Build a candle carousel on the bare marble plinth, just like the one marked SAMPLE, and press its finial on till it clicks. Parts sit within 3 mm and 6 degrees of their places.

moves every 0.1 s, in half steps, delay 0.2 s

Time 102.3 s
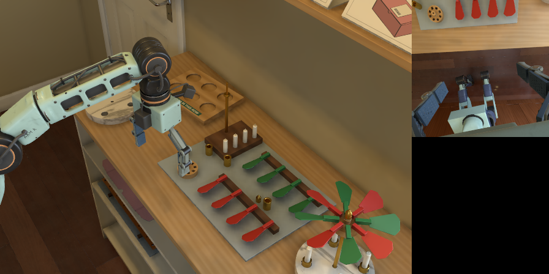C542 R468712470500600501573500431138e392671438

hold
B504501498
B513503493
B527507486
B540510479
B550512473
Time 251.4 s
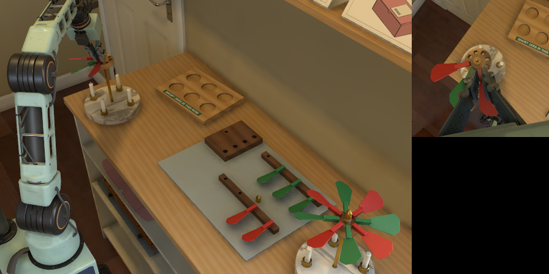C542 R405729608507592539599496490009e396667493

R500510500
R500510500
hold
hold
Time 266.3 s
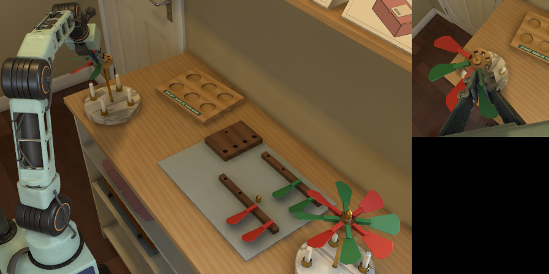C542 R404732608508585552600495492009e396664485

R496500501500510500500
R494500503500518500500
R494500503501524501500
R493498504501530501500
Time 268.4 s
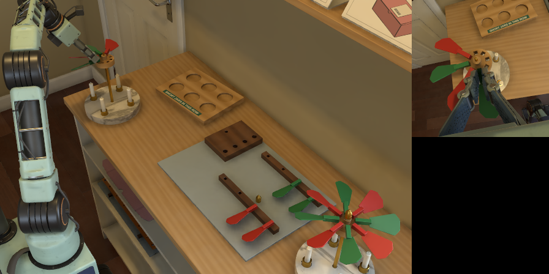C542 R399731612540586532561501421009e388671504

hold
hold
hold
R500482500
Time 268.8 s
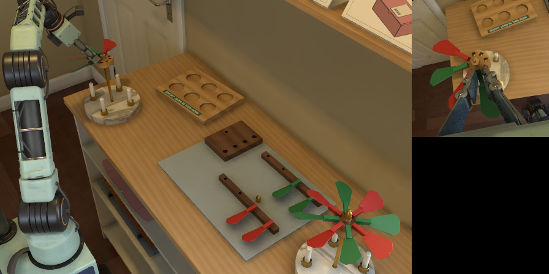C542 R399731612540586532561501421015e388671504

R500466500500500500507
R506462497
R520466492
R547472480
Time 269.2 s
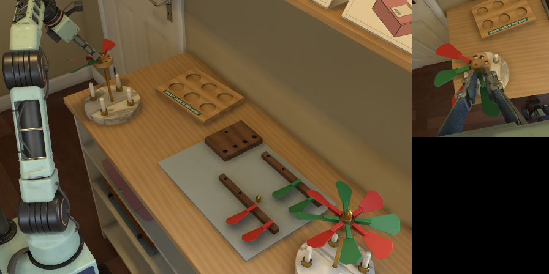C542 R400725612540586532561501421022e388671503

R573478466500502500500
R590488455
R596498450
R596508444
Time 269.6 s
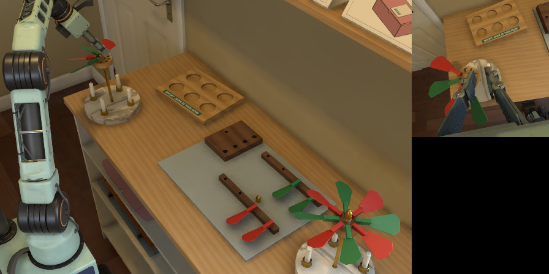C542 R416721604541586532561501420022e392668496

R590514441
R590518438
R590520435
R588522435499502499500
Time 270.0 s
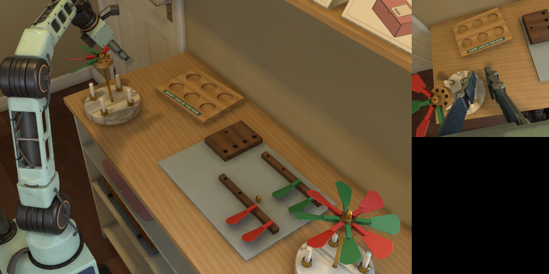C542 R437724591541585533561501421022e395664483

R586524437
R583526437500502500500
R583526434
R583528428
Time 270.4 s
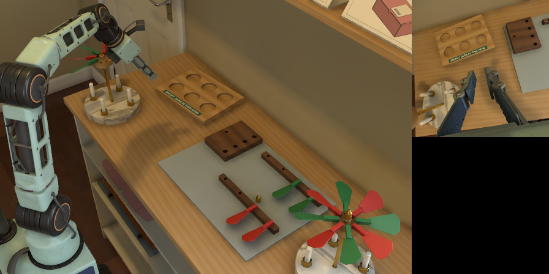C542 R453729579541585532560501420022e396662474

R578530428
R576532424499502499500
R574530424
R569532422
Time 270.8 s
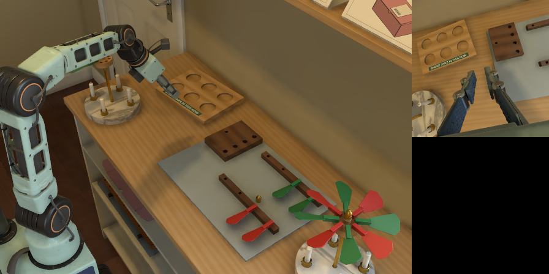C542 R473736561542585532559501420022e395661468

R571534418500502500500
R567534419
R565536415
R561536413
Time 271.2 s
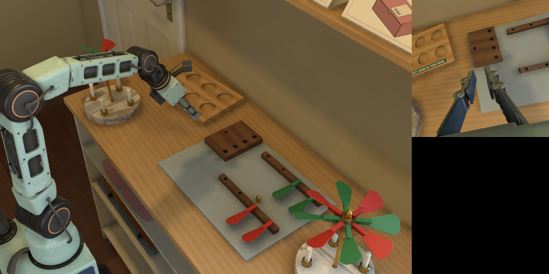C542 R488744544542585532559501419022e396661465

R558536413500502497500
R557536412
R555538411
R557538409
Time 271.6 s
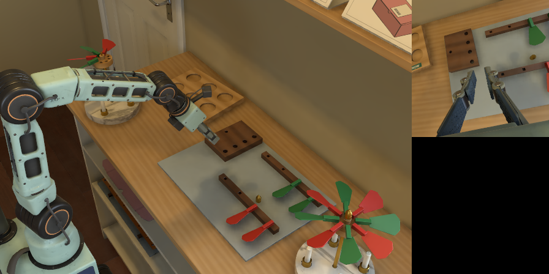C542 R501752525544584532558501419022e397661465

R555540413
R555540413500502500500
R554542415
R555544416e553512526
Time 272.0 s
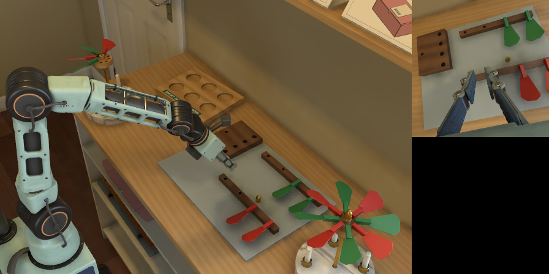C542 R512759508543584532558501418022e405662468

R552546422
R539540443
R526530461
R513516482
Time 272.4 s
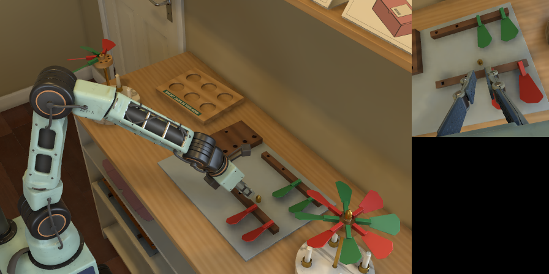C542 R524770491543584532557501418022e417666473

hold
hold
hold
R501514501499500499500
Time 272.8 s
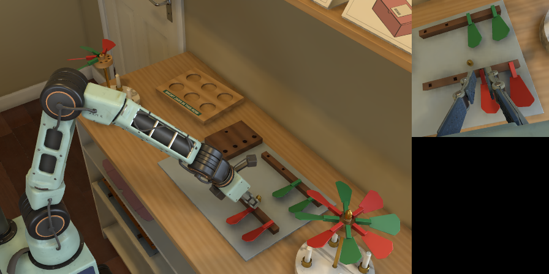C542 R525771489544584531557501418022e419666473

R501526501
R500530500
R499526499
R500514500
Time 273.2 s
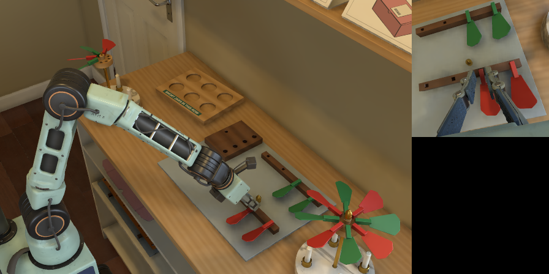C542 R525775490544584531557500418022e422667474

hold
R500500500499500499500
R500500500499500499478
hold
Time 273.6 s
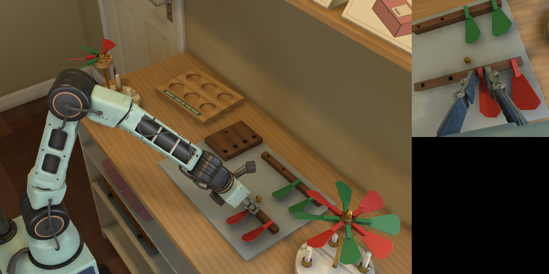C542 R525777489545584531557500418022e422668474

hold
hold
hold
hold
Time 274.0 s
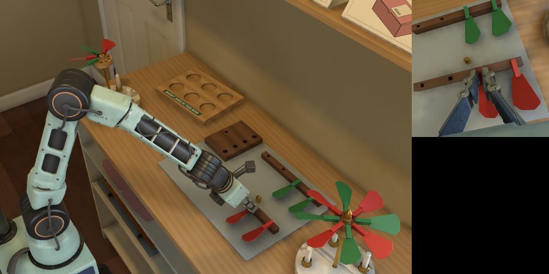C542 R525777489545584530557499418009e422668474

hold
hold
R500484500
R500468500
R494460506
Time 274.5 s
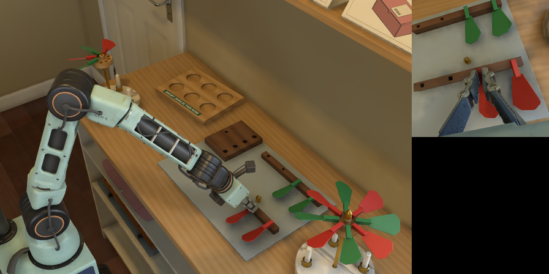C542 R525776490545584530557499418009e422667474

R490466515500498500500
R478464538501494501500
R465458559501490501500
R455456571499488501500
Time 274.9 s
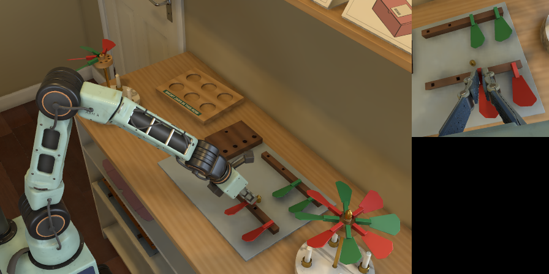C542 R522767495544584532560500420009e416665472

R448458581499488501500
R446460585500486500500
R447460587501484501500
R449460582500482503500
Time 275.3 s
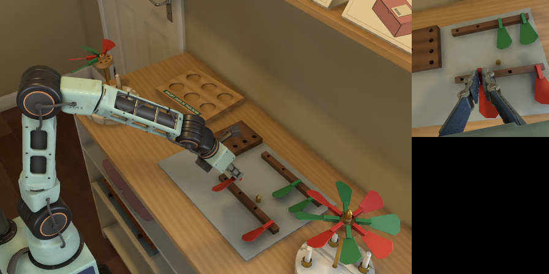C542 R510758513540584536567499426009e405663469

R447462587500482503500
R445462587501482501500
R447462584500482500500
R445462584501480501500
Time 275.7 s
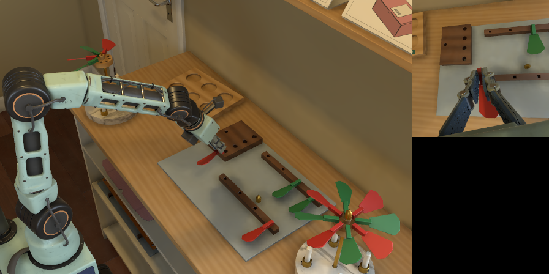C542 R498749531534585540576500435009e400662467

R442464587501480501500
R439464584500480503500
R435466579499480501500
R432472574501480501500
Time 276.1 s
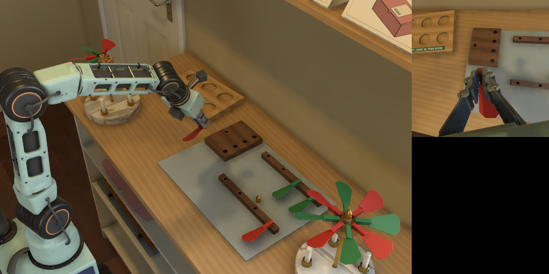C542 R487742548528585544584500446009e398662467

R428472572501480501500
R425472572501480501500
R425472572501480501500
R424474571500480503500
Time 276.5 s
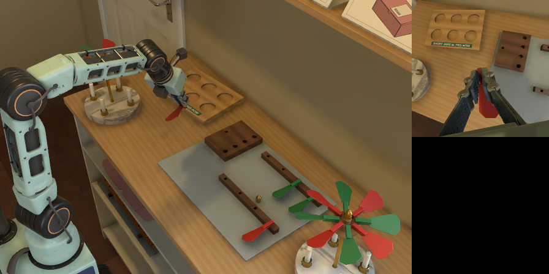C542 R471736563521585548591501459009e397662467

R424474571499480501500
R424474571500482500500
R422474569501482501500
R422474569501482501500
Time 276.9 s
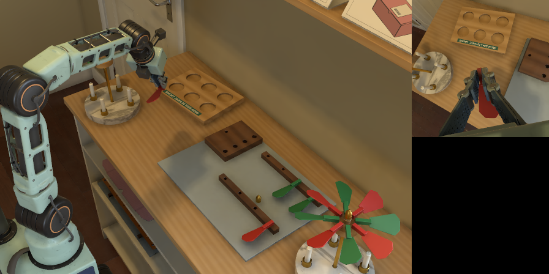C542 R454730579513586549596501472009e397662471

R422474572501484501500
R422476572501484501500
R422478572501484501500
R425482569501486501500
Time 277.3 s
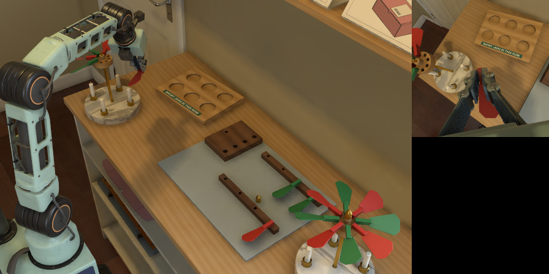C542 R437724594506586550599502485009e398663478

R427486568501488501500e495510547
R444492551500492500500
R460498536500494500500
R481500518
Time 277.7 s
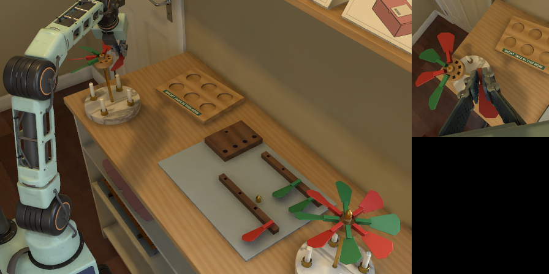C542 R422721608501586550600502493009e398665488

hold
hold
hold
R482500501500500497500
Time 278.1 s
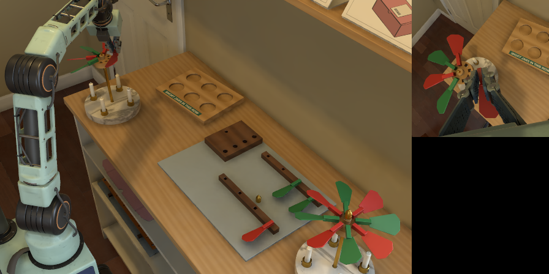C542 R419721610501586551600502495009e398666489

R459502501500500494500
R439502497499498493500
R434508497499498493500
R452518499
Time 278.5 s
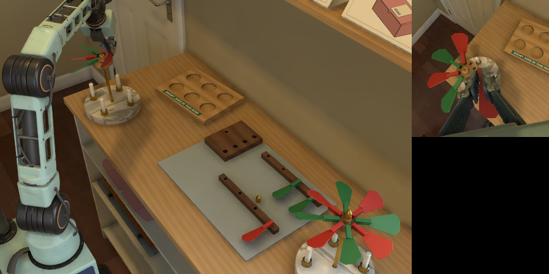C542 R412721610503586551600499495009e395665488

R475526500499500499500
R492520500
hold
hold
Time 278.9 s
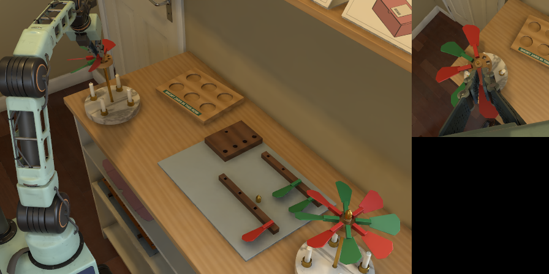C542 R405726610505586550600497495009e393665487

R501500499
hold
R500504500
R500508500
R500512500
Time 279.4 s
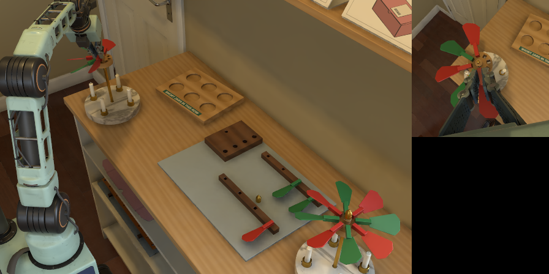C542 R404726609505586550600497495009e393665487

R501512499
R501512499
R500512500
R500510500
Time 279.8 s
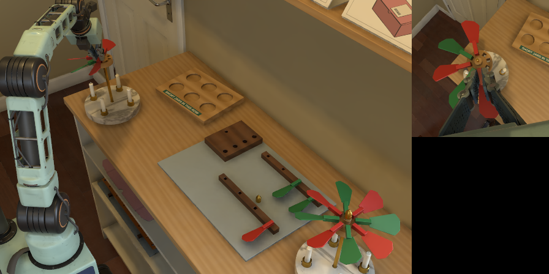C542 R405729609505586550600497495009e394665487

R500512500
R500510500
hold
hold
